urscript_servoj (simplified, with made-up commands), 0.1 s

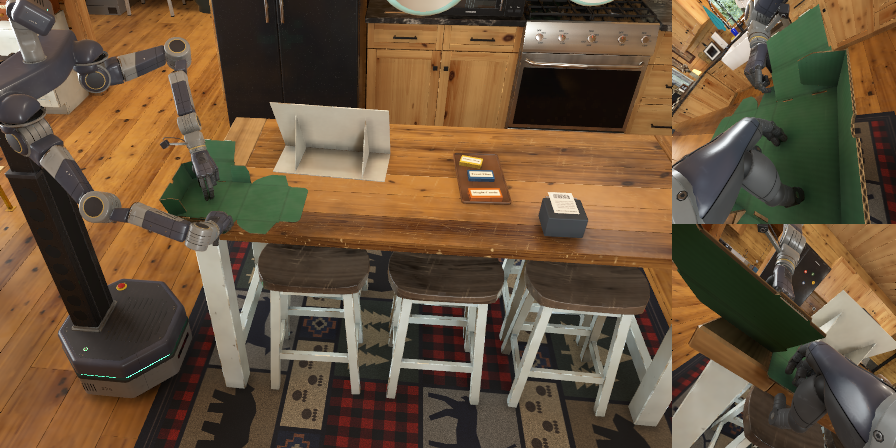R joints 25 60 -46 21 100 -90 -107, 586 -174 -5, 1 41 -91, 1 91 41, 18, tips 17 23 107, 17 70 107, 6 44 74, -10 40 66, -21 39 60. L joints 30 91 -120 95 74 -23 20, 478 29 17, 1 -1 -100, -56 83 -1, 73, tips 15 -3 124, 24 -90 125, 6 -91 125, -10 -40 66, -22 -39 60. Torso joints 657. Base. Camera 1146 -1554 1170, -10 78 -62, 99 11 -2
right: servoj([0.4277, 1.0517, -0.7995, 0.3650, 1.7499, -1.5752, -1.8622])
right: rq_move(206)
right: set_thumb([0.017, 0.023, 0.107])
right: set_index([0.017, 0.070, 0.107])
right: set_middle([0.006, 0.044, 0.074])
right: set_ring([-0.010, 0.040, 0.066])
right: set_little([-0.021, 0.039, 0.060])
left: servoj([0.5251, 1.5901, -2.0966, 1.6498, 1.2956, -0.4064, 0.3503])
left: rq_move(61)
left: set_thumb([0.015, -0.003, 0.124])
left: set_index([0.024, -0.090, 0.125])
left: set_middle([0.006, -0.091, 0.125])
left: set_ring([-0.010, -0.040, 0.066])
left: set_little([-0.022, -0.039, 0.060])
set_torso([0.657])
set_base([0.000, 0.000, 0.0000])

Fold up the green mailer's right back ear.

right: servoj([0.4074, 1.0512, -0.7907, 0.3491, 1.7542, -1.5657, -1.8660])
right: set_index([0.017, 0.070, 0.108])
right: set_ring([-0.010, 0.040, 0.067])
left: servoj([0.5146, 1.5670, -2.1142, 1.6250, 1.3040, -0.3986, 0.3323])
left: rq_move(67)
left: set_thumb([0.016, -0.010, 0.124])
left: set_middle([0.007, -0.100, 0.126])
left: set_little([-0.021, -0.039, 0.060])
set_torso([0.656])
set_base([0.000, 0.000, 0.0001])
